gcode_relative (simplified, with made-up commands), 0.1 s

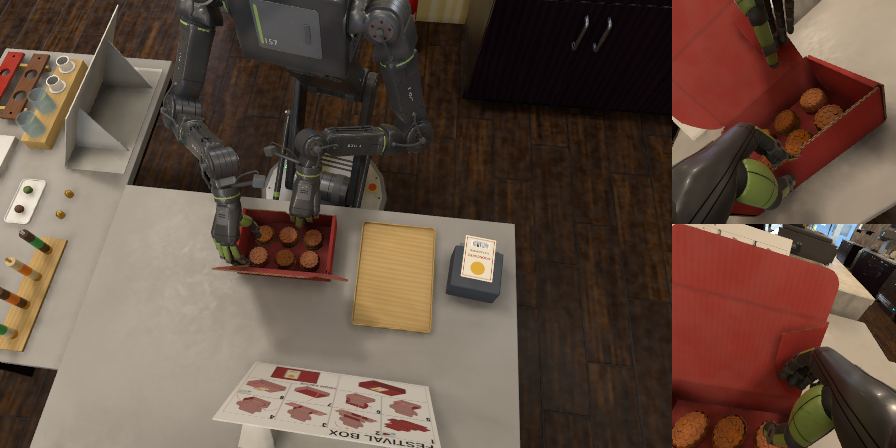R 541 29 920, 2 36 -93, 100 -6 0, 56, tips 15 11 124, 22 83 125, 4 81 125, -12 83 121, -27 85 109. L 391 97 826, 3 -2 -100, -99 -11 -3, 0, tips 16 -40 123, 24 -52 124, 8 -51 123, -10 -43 55, -22 -42 51. Base. Camera 917 401 2011, -41 -16 -90, -29 96 -4

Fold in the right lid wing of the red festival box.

T1 G91 G1 X-11.6 Y-6.4 Z1.2 A0.0 B0.0 C0.0 S58.0
